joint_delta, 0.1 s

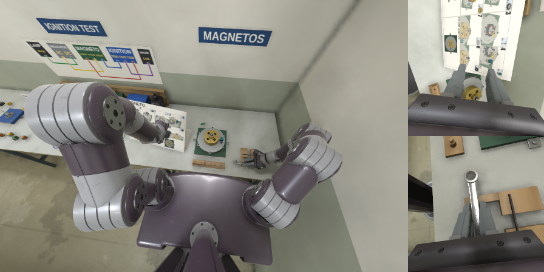R joints 35 54 53 69 52 40 5, 328 -237 819, 0 61 -79, 100 0 0, 17. L joints 12 -19 47 134 0 -18 -114, 354 249 1096, 57 12 -81, 81 -25 53, 40. Torso joints 828. Base. Camera 8 7 1687, 49 6 -87, 11 -99 0

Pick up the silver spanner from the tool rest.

R500494501505500500500483 B500500500
